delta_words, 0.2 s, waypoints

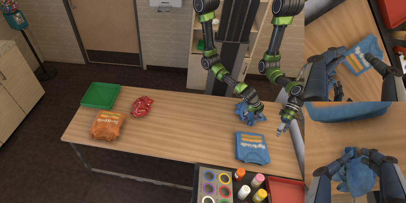R 593 1114 846, 0 100 0, -97 0 26, 23, tips 0 -20 146, 12 19 147, -12 20 147. L 671 1001 664, -5 97 -22, -73 -19 -65, 41, tips 0 29 146, 12 -28 147, -12 -29 147. Base. Camera 1190, -4 73 68, 100 6 0

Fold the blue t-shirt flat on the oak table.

R right 2 down 20 away 1 tipaway 0 open 1t500499500i500500500m500501500 L up 2 near 3 tipnear 1 ccw 4 tipleft 1t500501500i500500500 B500500500
